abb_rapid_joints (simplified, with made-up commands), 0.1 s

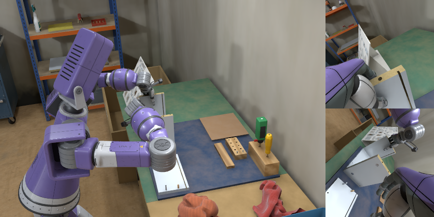R joints 106 21 -82 127 52 -73 20, 394 93 1092, 46 -8 -88, 18 98 0, 40, tips 15 19 124, 21 74 125, 4 74 125, -12 75 122. L joints 63 78 -45 108 44 -99 115, 444 498 1024, 19 0 -98, -1 -100 0, 14, tips 15 -33 124, 20 -62 125, 2 -62 125, -13 -63 122. Torso joints 481. Base. Camera 178 -1304 1999, 15 86 -49, 98 -21 -6
T_ROB_R: MoveAbsJ [105.8,21.4,-82.4,127.2,52.1,-73.2,19.7], v10, fine, tool0;
T_ROB_R: g_MoveTo 39.8;
T_ROB_R: Set_thumb [15.0,19.2,124.4];
T_ROB_R: Set_index [21.3,74.0,125.2];
T_ROB_R: Set_middle [4.3,74.0,124.9];
T_ROB_R: Set_ring [-12.2,74.7,121.9];
T_ROB_L: MoveAbsJ [63.5,78.1,-44.9,107.7,43.7,-98.8,115.0], v10, fine, tool0;
T_ROB_L: g_MoveTo 14.0;
T_ROB_L: Set_thumb [15.1,-32.9,124.3];
T_ROB_L: Set_index [20.1,-61.5,125.3];
T_ROB_L: Set_middle [2.1,-62.2,125.3];
T_ROB_L: Set_ring [-13.0,-62.7,121.7];
Set_torso [481.3];
Set_base [0.0,0.0,0.0];

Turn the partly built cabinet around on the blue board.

T_ROB_R: Set_thumb [14.8,19.3,124.4];
T_ROB_R: Set_index [21.0,74.8,125.1];
T_ROB_R: Set_middle [4.1,73.6,125.1];
T_ROB_R: Set_ring [-12.2,74.9,121.9];
T_ROB_L: MoveAbsJ [63.5,77.9,-44.9,107.7,43.7,-99.0,115.1], v10, fine, tool0;
T_ROB_L: g_MoveTo 17.6;
T_ROB_L: Set_thumb [15.1,-29.4,124.3];
T_ROB_L: Set_index [20.2,-65.0,125.2];
T_ROB_L: Set_middle [1.5,-65.7,125.2];
T_ROB_L: Set_ring [-13.0,-66.7,121.7];
